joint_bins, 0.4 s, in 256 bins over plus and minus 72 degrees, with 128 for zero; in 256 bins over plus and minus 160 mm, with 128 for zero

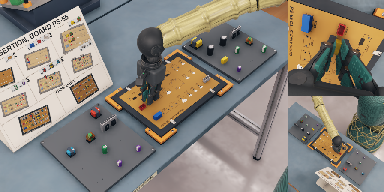R joints 122 19 67 100 -62 -75 -24, 690 74 52, 0 0 -100, 100 9 0, 11. Torso joints 440. Camera -68 724 1102, 53 -44 -72, -63 -77 0

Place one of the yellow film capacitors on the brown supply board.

128 128 128 128 128 128 128 1 128
